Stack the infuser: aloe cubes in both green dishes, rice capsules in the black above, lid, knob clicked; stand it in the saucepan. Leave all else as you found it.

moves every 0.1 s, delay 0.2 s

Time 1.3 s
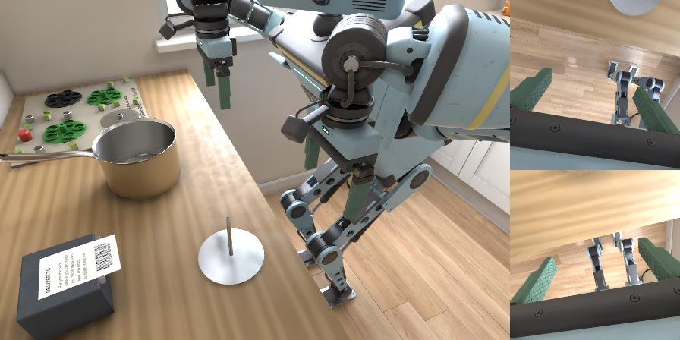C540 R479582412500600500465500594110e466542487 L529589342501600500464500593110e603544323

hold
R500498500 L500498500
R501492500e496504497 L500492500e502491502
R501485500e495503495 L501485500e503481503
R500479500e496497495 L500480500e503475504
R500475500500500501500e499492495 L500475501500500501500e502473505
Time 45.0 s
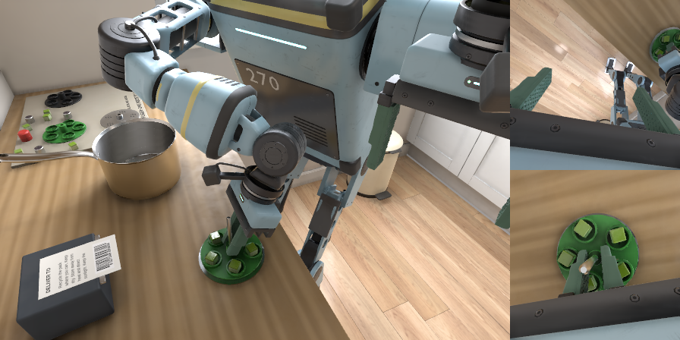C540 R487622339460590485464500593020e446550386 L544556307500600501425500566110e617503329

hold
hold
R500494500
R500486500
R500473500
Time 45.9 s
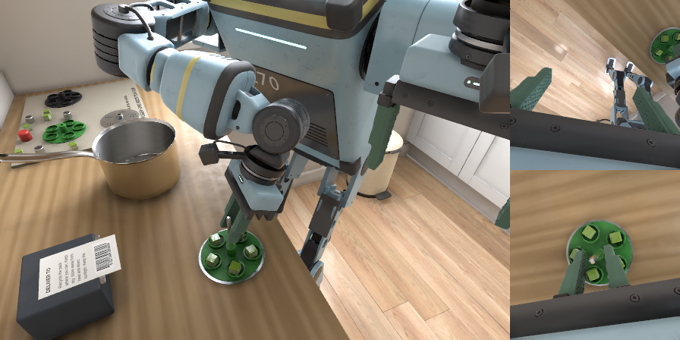C540 R487608339461591485464500593025e445544387 L544556307500600501425500566110e617503329

R469480522502497497500
R461493529502496497500
R459500530503496497500
R459498530503496497500
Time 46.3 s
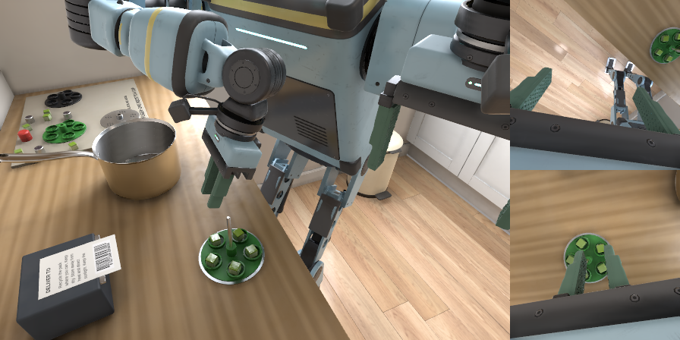C540 R478595346465593485460499592025e435535393 L544556306500600501425500566110e617503329

R460493530503496496500
R459491531503496496500
R458493531503496497500
R458496531503496497500
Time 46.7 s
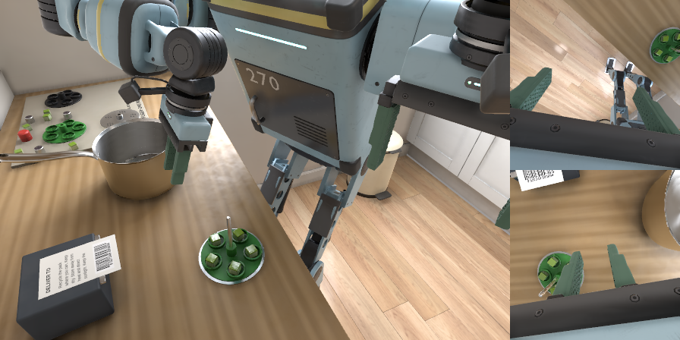C540 R460593360472595487453499589034e415535409 L544556306500600501425500566110e617503329

R458499531503496497500
R459500531503496497500
R459500531503496497500
R458498531503496497500e485502556
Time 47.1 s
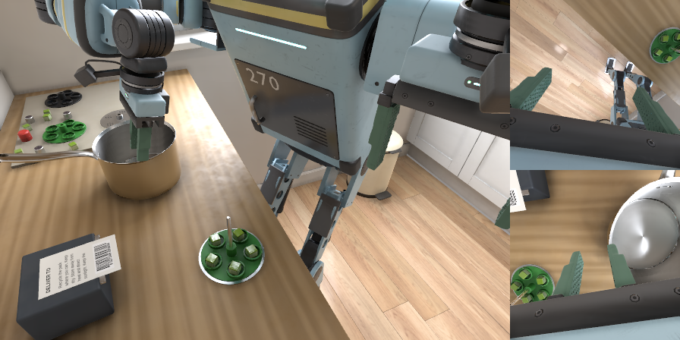C540 R442592373477597488448498585034e401536431 L544556307500600501425500566110e617503329

R458497531503496497500
R458496531502496496500
R458496531502496496500
R459499531503495497500
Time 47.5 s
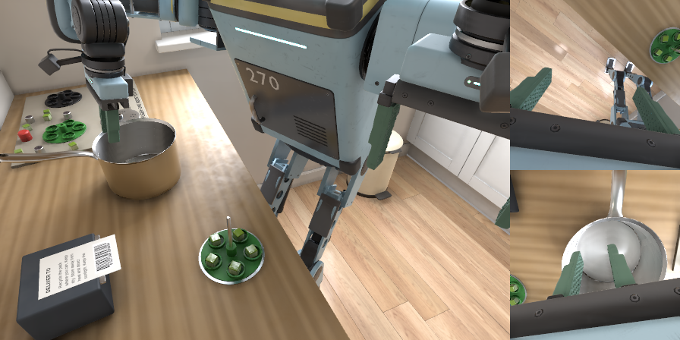C540 R426591386482598491443497582034e394538455 L544556307500600501425500566110e617503329

R459503531503495497500
R459506531503496497500e506506540
R459510531503496497500e507506536
R460514529503496497500e507507529
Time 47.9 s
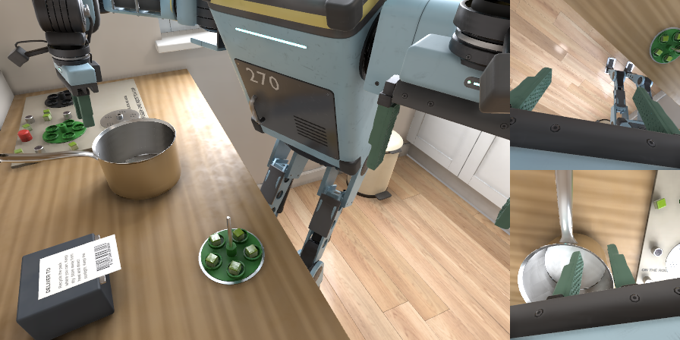C540 R405591401490599493436499577034e394542478 L544556307500600501425500566110e617503329

R461519529503496497500e508508527
R464524527502495497500
R467531525502495497500
R474534520503496497500
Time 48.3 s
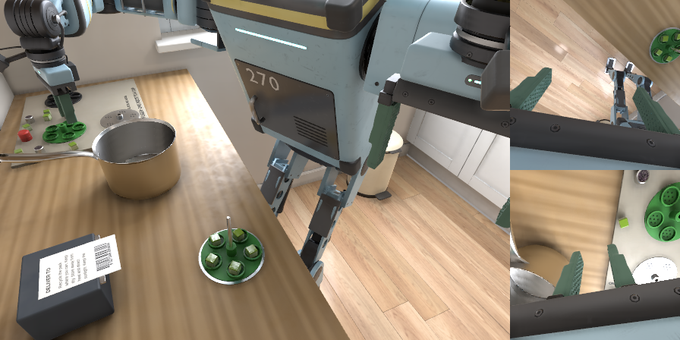C540 R387597415495600496431499573034e397545492 L544555307500600500425500566110e618503329

R480532515502497498500
R489525509501498499500
R495516504501499499500
R499507501
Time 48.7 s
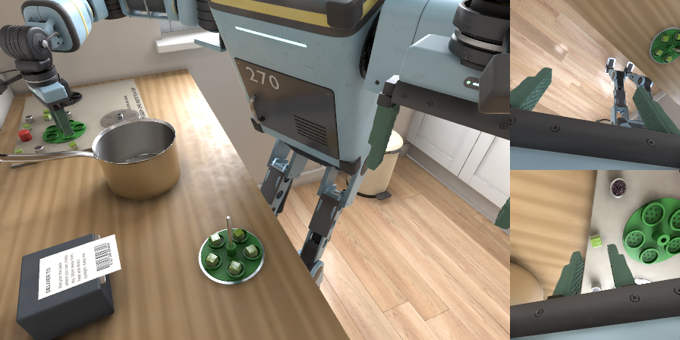C540 R377612423500600500427500569034e399549496 L544556307500600501425500566110e617502329

R500503500
R500500500
hold
hold
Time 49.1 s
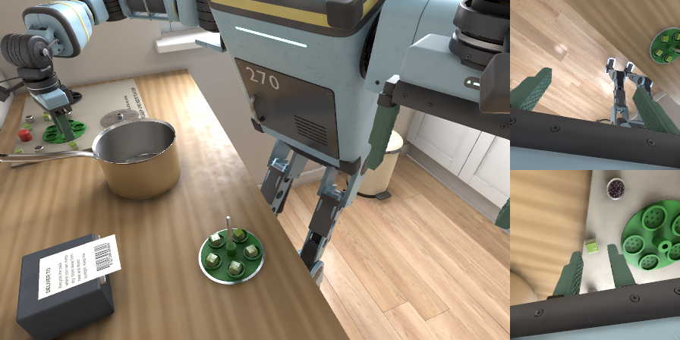C540 R376615423500600500427500568034e399550496 L544556307500600501425500566110e617502329

hold
R502503499500498500497
R503508499500497500496
R503514499500497500500
R502518499500497500497
R501516500500498500500
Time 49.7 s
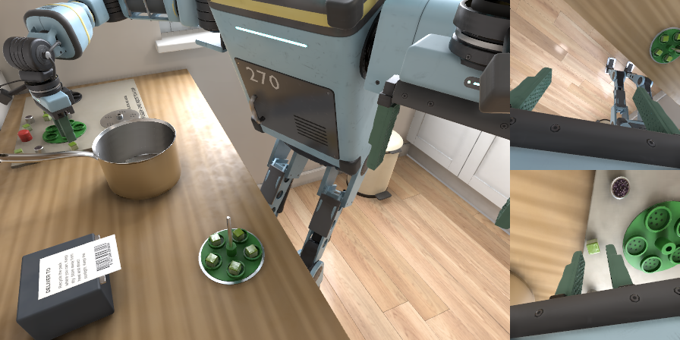C540 R377617423500600500425500566030e399550496 L544556307500600501425500566110e617502329

R500510500500499500497
hold
R500501500500500501497
hold
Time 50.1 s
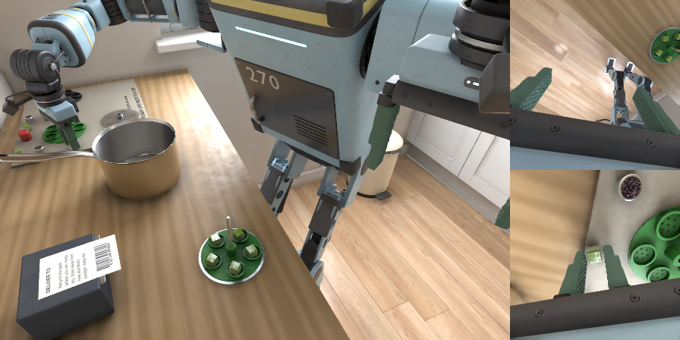C540 R377623423500600500423500564024e399552495 L544556307500600501425500566110e617502329

R500500500500500500497
hold
R500500500500500500497
hold
